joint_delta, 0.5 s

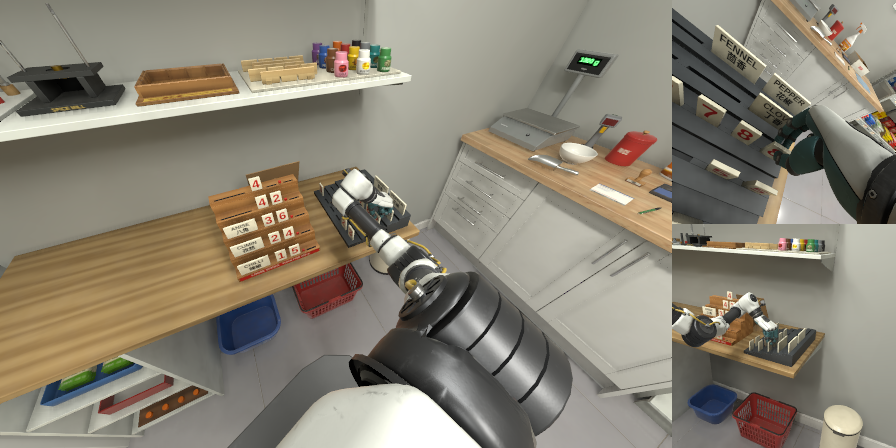R joints 18 38 75 -4 -101 94, 380 -615 90, -2 -4 -100, -34 -94 5, 8, tips 15 35 124, 24 59 125, 7 58 125, -10 40 66, -22 39 59. Torso joints 441. Base. Head -45 46. Camera 49 -63 686, 49 -49 -72, -70 -71 0

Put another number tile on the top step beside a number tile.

R499497494497507502492t501507499i500495500m499495499r500499500l501500500 B500500500 E501500
